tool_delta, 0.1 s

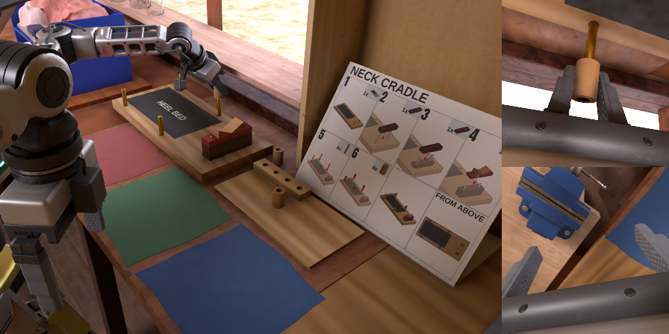R -191 362 358, 0 100 0, 8 0 100, 110. L -82 521 1164, 42 82 39, -68 1 73, 25. Base. Camera 1517, 1 56 83, 100 -1 0

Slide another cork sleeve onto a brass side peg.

R500500500 L503500504500500500475 B500500500
